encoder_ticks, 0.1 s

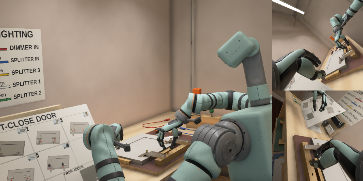R joints 94 43 -65 123 83 -82 76, 435 49 78, 5 5 -100, 63 77 7, 17, tips 12 25 105, 17 54 105, 3 54 105. L joints 17 48 33 124 126 -83 -2, 444 289 147, 39 -51 -77, -47 61 -64, 22, tips 13 -22 104, 18 -56 105, 4 -57 106. Torso joints 164. Base. Camera -410 971 490, 74 -66 -15, -67 -74 -2
3114,2542,1311,3449,2997,1118,2918,17,12,25,105,17,54,105,3,54,105,2237,2595,2424,3463,3482,1108,2020,22,13,-22,104,18,-56,105,4,-57,106,164,0,0,2048

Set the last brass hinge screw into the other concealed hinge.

3095,2538,1302,3452,2970,1124,2917,17,12,25,105,17,54,105,4,54,106,2237,2595,2424,3463,3482,1108,2020,22,13,-22,105,18,-56,105,4,-57,106,164,0,0,2048
